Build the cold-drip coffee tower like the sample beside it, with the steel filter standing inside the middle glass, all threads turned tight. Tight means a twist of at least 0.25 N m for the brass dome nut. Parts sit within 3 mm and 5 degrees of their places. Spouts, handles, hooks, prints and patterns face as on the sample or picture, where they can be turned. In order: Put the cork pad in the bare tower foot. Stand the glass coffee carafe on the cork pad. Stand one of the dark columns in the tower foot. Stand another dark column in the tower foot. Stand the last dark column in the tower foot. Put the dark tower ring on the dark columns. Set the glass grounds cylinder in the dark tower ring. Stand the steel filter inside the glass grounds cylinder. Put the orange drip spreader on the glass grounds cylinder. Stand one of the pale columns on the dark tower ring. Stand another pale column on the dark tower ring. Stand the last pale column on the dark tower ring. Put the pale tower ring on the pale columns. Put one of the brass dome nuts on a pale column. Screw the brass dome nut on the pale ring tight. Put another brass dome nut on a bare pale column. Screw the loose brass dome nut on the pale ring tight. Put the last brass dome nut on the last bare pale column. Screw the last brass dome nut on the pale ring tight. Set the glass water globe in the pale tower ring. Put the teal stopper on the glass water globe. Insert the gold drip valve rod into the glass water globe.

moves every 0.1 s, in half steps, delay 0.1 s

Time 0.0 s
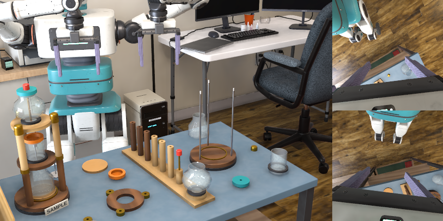C523 R417641660500600500599500511128e343585664 L491641689500600500599500511128e532586751

hold
R500494500 L500494500
R500480500e500482500 L500480500e500482500
R500464500e500464500 L500464500e500464500
R501454501e500456500 L500454500e500454500
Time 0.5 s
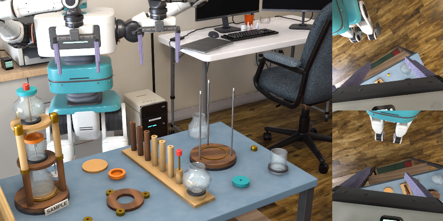C523 R417637660500600500599500511128e343583664 L491638689500600500599500511128e532584751

R500452500e501456501 L500452500e499454501
R500456500e501458501 L500456500e499458501
R500468500e499464499 L500466500e501464499
R500484500e497476497 L500484500e504478499
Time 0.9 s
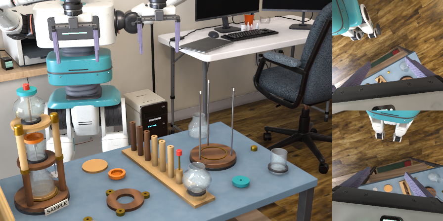C523 R417627660500600500599500511128e343574664 L491628689500600500599500511128e531574751

L500498500
hold
hold
hold
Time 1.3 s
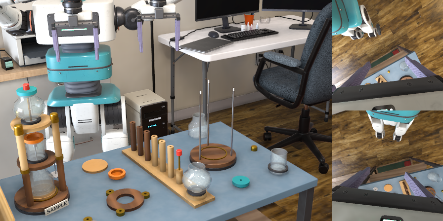C523 R417626660500600500599500511128e343571664 L491627689500600500599500511128e532571751

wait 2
L501498499499496501500
L506498497497490503500
L509498497497484506500
L510498496497480506500e506512514
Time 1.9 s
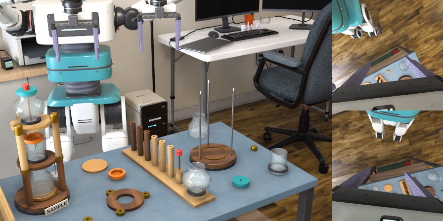C523 R417626660500600500599500511128e343571664 L492626688499600499599501515128e532573752

L511498494497476508500e504512516
L513498493496470510500e508522517
L513498490496466513500e511530517
L514500489496462516500e510534516
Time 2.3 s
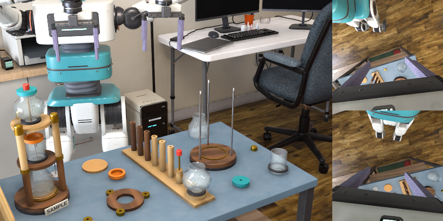C523 R417626660500600500599500511128e343570664 L494626687493600495594508533128e534577755

L513500487497460517500e511538514
L511500486497458517500e511540511
L510502482498458521500e511544506
L507504479500456523500e511546500
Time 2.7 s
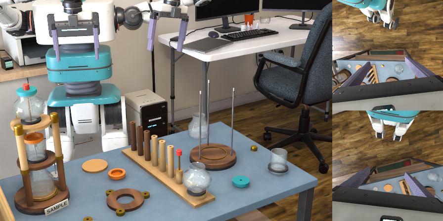C523 R417626660500600500599500511128e343571664 L497626684482598488578521559128e536585758

L503506477503456523500e511550494
L499506473504458524500e510550485
L493504470507460524500e509546477
L488504467510460524500e509540469
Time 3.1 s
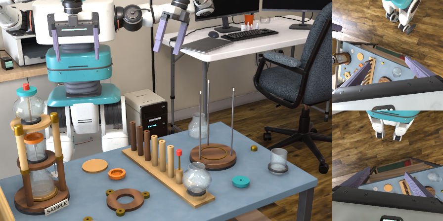C523 R417626660500600500599500511128e343571664 L498627679469593482549532581128e539596756

L483504463513462524500e506538463
L478500460513464521500e505534456
Re500496500 L474498459514466520500e500526452
Re501500501 L471494459514468517500e499516450
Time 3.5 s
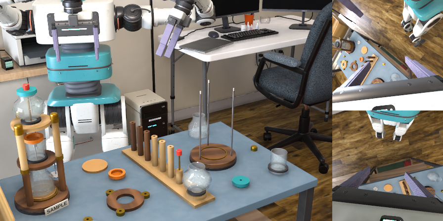C523 R418626660500600500599500511128e343570664 L494628671458589479517530594128e540605748

L468490459517470514500e499508445
Re501498501 L468490459518472510500e495498443
L468490459517472506500e495492446
Re501500501 L469486463516472504500e491486450
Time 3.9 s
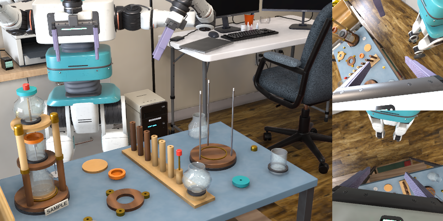C523 R417626660500600500599500511128e343570664 L488626662454586481492518598128e539607736

Re501500501 L469484466514474503500e489478455
L472484469513474499500e488476456
L475484471513474496500e488472462
L480484474511476494500e488468467
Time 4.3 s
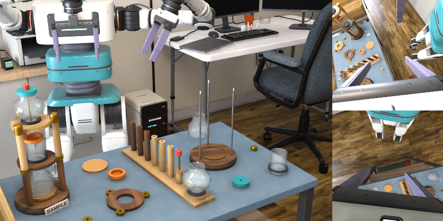C523 R417626660500600500599500511128e343570664 L481623654456588482472506596128e537603725

L483482477509476494500e486462472
L487482479507478493500e487464479
L492484483506480494500e487468481
L493486484506482494500e489472486
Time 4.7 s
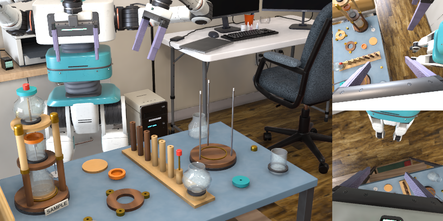C523 R417626660500600500599500511128e343570664 L477619649464592482455500589128e534595718

L496488487503484494500e490478487
L497490491501486496500e492480491
L499492493501490496500e494482497
L499492496500492497500
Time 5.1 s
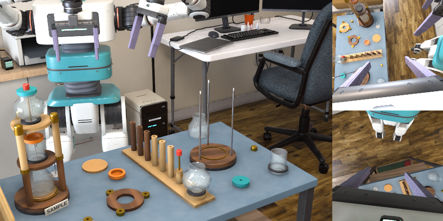C523 R417626660500600500599500511128e343570664 L476616646470593481444499583128e532589715

L500496497
hold
hold
hold
B500500502
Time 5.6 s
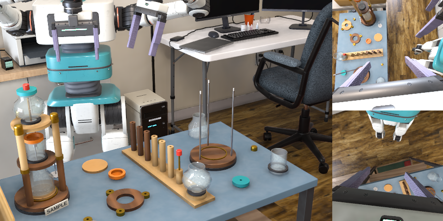C523 R417626660500600500599500511128e343570664 L476615645472594480441500581128e531588714

B500500508
L500500500 B500500516
B500500524
B500500532
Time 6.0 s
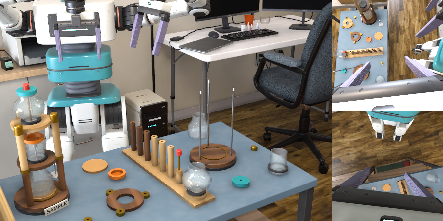C523 R420626661500600500599500514128e345570663 L479615648473594479438500579128e532588718

R501500501 L501500501 B500500539
B500500546
L501500501 B500500552
B500500558
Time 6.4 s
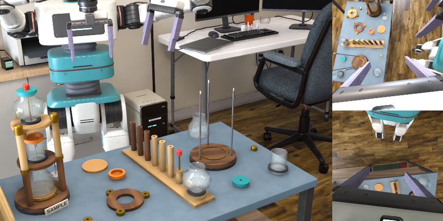C523 R432626664500600500596500527128e356570657 L492615659476594475429500570128e535588733

B500500563
B500500568
R501500501 L501500501 B500500572
B500500575
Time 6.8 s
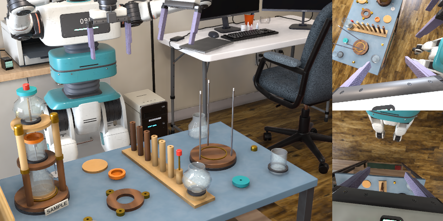C523 R449626672500600500589500545128e375570650 L509615679481594471416500554128e536588760

B500500578
B500500580
B500500581
B500500581
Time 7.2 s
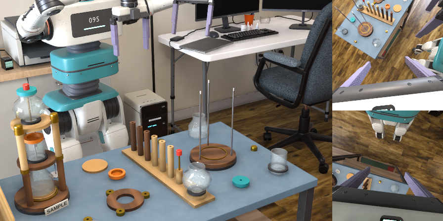C523 R467626686500600500575500566128e401570647 L524615708489594467405500532128e531588792

B500500581
B500500580
B500500578
B500500574
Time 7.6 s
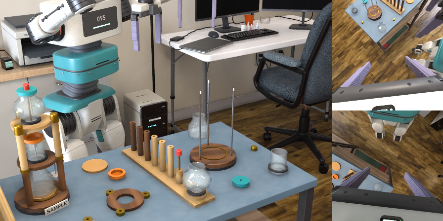C523 R481626705500600500557500582128e427570650 L531615739497594465400500508128e517588823

B500500571
B500500567
B500500562
B500500556
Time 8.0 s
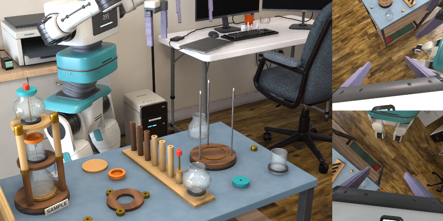C523 R490626723500600500538500593128e449570658 L530615767505594466401500486128e498588846

B500500550
R501500499 L500500497 B500500544
B500500537
B500500530
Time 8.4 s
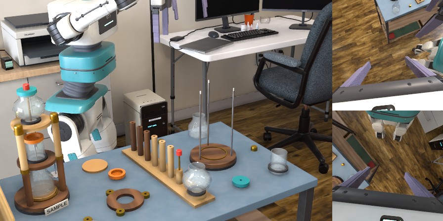C523 R493626736500600500524500597128e463570667 L527615786510594467404500472128e482588861

R499500499 B500500522
B500500514
R500500497 L500500497
B502500497
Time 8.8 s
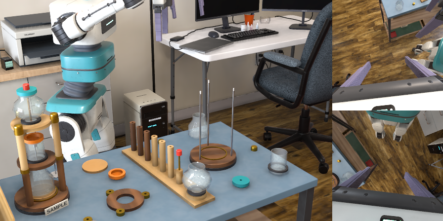C523 R494626742500600500518500598128e469570671 L524615794512594467406500466128e474588866

B507500487
B513500477
B519499467
L503502497 B525499457
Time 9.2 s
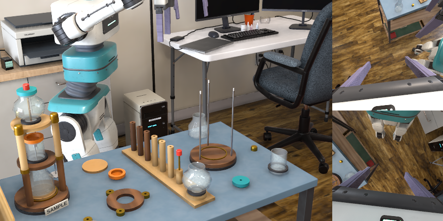C523 R497626736500600500523500597128e469570668 L530615787510594467404500471128e481588863

R500500497 L501500496 B530499448
B533498441
B537498435
R500500497 L500500497 B540498430
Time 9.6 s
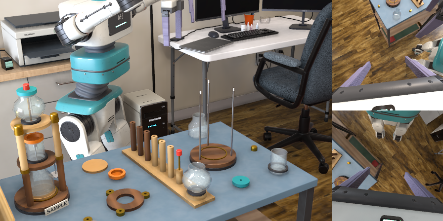C523 R506626717500600500539500592128e467570656 L547615761504594466401500487128e509588846

B542497426
B543496423
B543497422
B543497423
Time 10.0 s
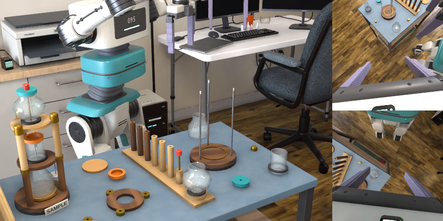C523 R513626688500600500559500581128e461570638 L564616721496594466401500510128e546588813

B542497425
B540497428
B538497433
B535498439
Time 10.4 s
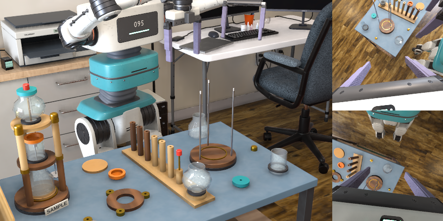C523 R513626659500600500576500565128e451570622 L570616679488594468406500533128e574588773

B530499446
B525499454
B520499463
L500498503 B515500473
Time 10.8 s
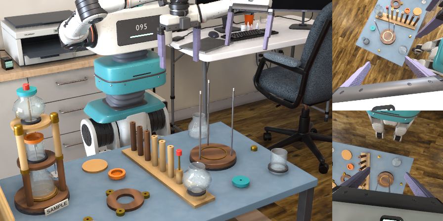C523 R510626639500600500585500553128e442570611 L569616650484594470412500547128e588588739

R500500503 B510500483
R503500506 L503498506
hold
hold
